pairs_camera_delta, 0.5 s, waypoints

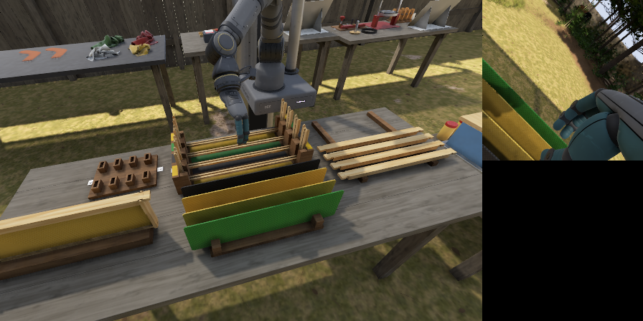R -1 -62 565, 6 80 60, 24 57 -79, 25, tips 13 21 105, 18 58 105, 4 58 105. Base. Camera 613, -3 -72 -69

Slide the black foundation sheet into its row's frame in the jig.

position x=-2 y=+1 z=+0 rotation rx=+0.0 ry=+0.1 rz=-0.1 grip=-1 thumb thumb_x=+0 thumb_y=-1 thumb_z=+0 index index_x=+0 index_y=+0 index_z=+0 middle middle_x=+0 middle_y=+0 middle_z=+0 | base forward=+9 left=+34 turn_left=+0.0
